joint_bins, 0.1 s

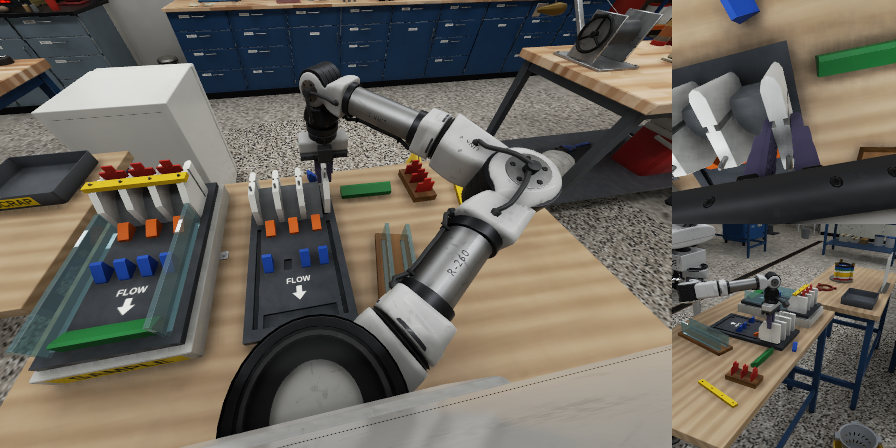R joints 62 103 -80 104 -75 95 44, 717 -68 115, 1 2 -100, -1 -100 -2, 16. Torso joints 523. Base. Head -10 52. Camera 244 -14 508, 61 -11 -78, -18 -98 0

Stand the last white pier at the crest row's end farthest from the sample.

126 128 126 129 127 128 130 0 128 128 128 128 128 128
